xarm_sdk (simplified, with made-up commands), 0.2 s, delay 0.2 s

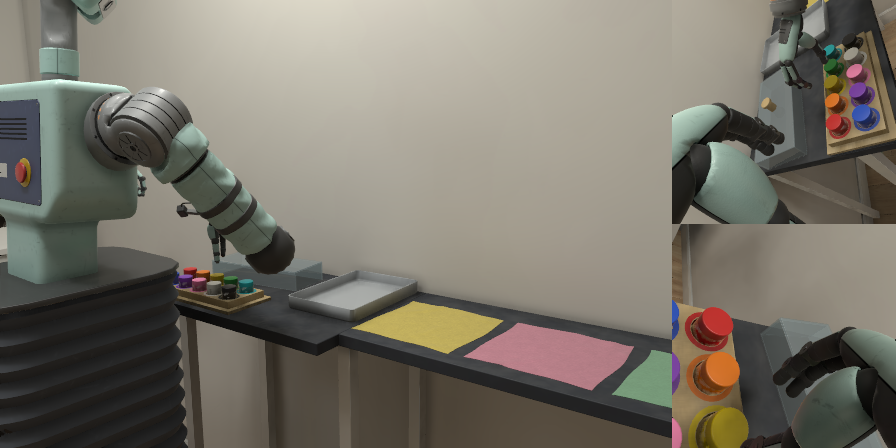R 387 50 93, 0 0 -100, 68 74 0, 46, tips 13 10 105, 18 68 106, 3 69 105. L 300 312 233, 0 0 -100, -58 82 0, 81, tips 13 10 103, 18 -89 104, 3 -90 105. Base. Camera -512 -1113 429, 74 65 -18, 66 -75 -2
right.set_servo_cartesian([386.7, 50.4, 93.2, -180.0, -0.1, 137.4])
right.set_gripper_position(480)
right.move_thumb(12.7, 10.3, 104.9)
right.move_index(18.2, 68.2, 105.6)
right.move_middle(2.9, 68.7, 105.1)
left.set_servo_cartesian([300.4, 312.3, 233.3, -179.9, 0.2, -144.7])
left.set_gripper_position(850)
left.move_thumb(12.7, 10.3, 103.3)
left.move_index(17.8, -89.0, 104.3)
left.move_middle(3.4, -89.5, 105.2)
base.move(0.0, 0.0, 0.0)

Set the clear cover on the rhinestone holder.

right.set_servo_cartesian([450.9, 53.9, 109.9, -179.8, -0.2, 136.5])
right.set_gripper_position(488)
right.move_thumb(12.8, 10.3, 104.9)
right.move_index(18.1, 68.4, 105.7)
right.move_middle(3.0, 68.8, 105.6)
left.set_servo_cartesian([300.7, 312.4, 233.2, -179.9, 0.2, -144.7])
